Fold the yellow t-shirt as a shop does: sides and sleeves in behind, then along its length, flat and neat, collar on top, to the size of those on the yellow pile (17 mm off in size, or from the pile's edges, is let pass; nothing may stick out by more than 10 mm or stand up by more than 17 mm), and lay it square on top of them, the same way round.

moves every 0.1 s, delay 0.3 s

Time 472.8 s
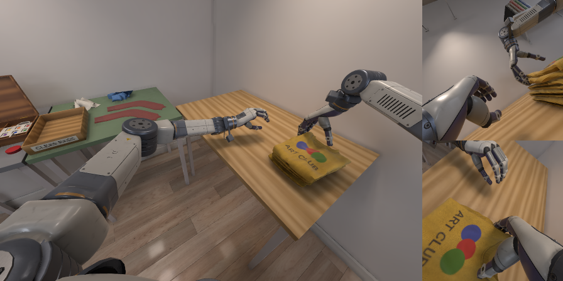C540 R604589356510593463461537584096t515490623i521604625m504604625r487605622l472602603e618547275 L564593388585549517452587490030t515476624i521430626m504431625r487430622l472428609e449569334 E517540

hold
hold
R501500501500500499500
R503500502
R505500503501499498500
R506500503501499498500
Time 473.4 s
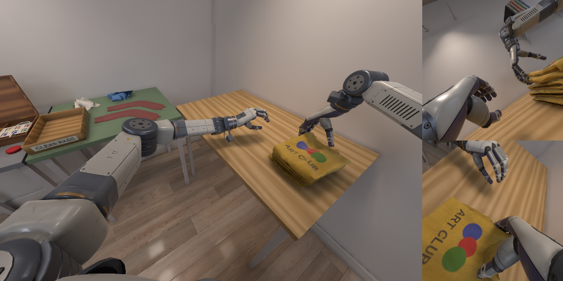C540 R605589355510593463462537584096t515490623i521604625m504604625r487605622l472602603e619547273 L564593388585549517452587490030t515476624i521430626m504431625r487430622l472428609e449569334 E517540

R507500503501499498500
R508500503501499497500
R508501504501499497500
R509501504502499497500
R510501504502499497500
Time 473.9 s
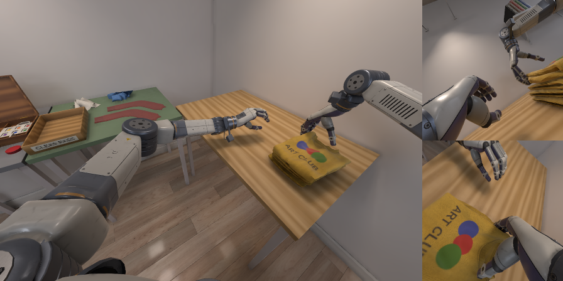C540 R608589357513593465462538584096t515490623i521604625m504604625r487605622l472602603e618546274 L564593388585549517452587490030t515476624i521430626m504431625r487430622l472428609e449569334 E517540

R511501505501498496500e497497501
R511500506501498496500e495495504
R511500506502498497500
R510500506502498497500
R510500506502498496500
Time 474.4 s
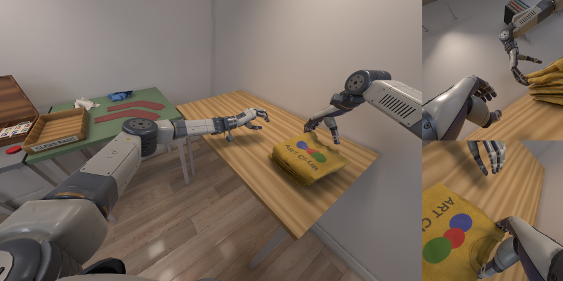C540 R613590359520592467462538584096t515490623i521604625m504604625r487605622l472602603e617546275 L564593388585549517452587490030t515476624i521430626m504431625r487430622l472428609e449569334 E517540

R508499509502498495500
R505498511502498495500
R500497512502498496500
R497495511502499497500
R493490510
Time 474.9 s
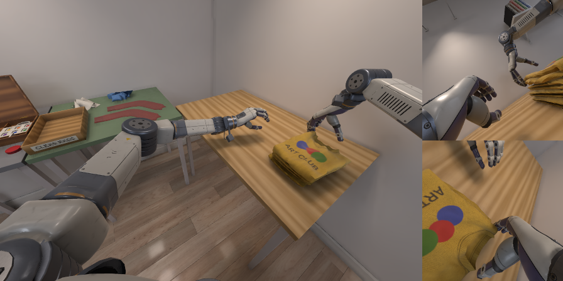C540 R619589363527592471462538584096t515490623i521604625m504604625r487605622l472602603e615545277 L564592388585549517452587490030t515476624i521430626m504431625r487430622l472428609e449568334 E517540

R490486508
R489485506
R491487503
R491489501499500501500
R491491499499501502500
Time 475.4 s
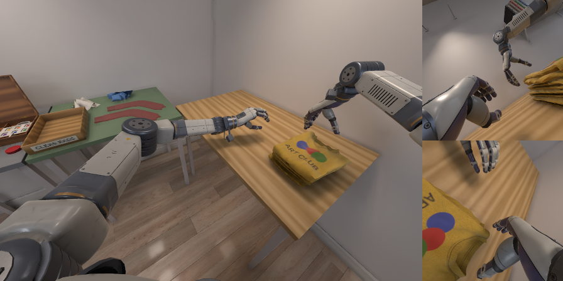C540 R616585369531591474462537584096t515490623i521604625m504604625r487605622l472602603e609543282 L564593388585549517452587490030t515476624i521430626m504431625r487430622l472428609e449568334 E517540

R491492499499501502500
R492493498499501502500
R491494497499501503500
R492495497499501503500
R493496497498501503500
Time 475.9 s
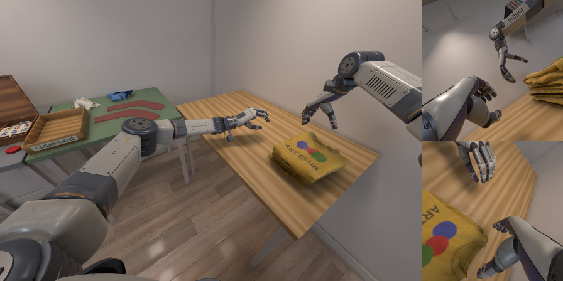C540 R611579369529592472462538584096t515490623i521604625m504604625r487605622l472602603e607540283 L564593388585549517452587490030t515476624i521430626m504431625r487430622l472428609e449569334 E517540

R493497497498501503500
R494497497499501502500
R496498497499501502500
R498499498
hold
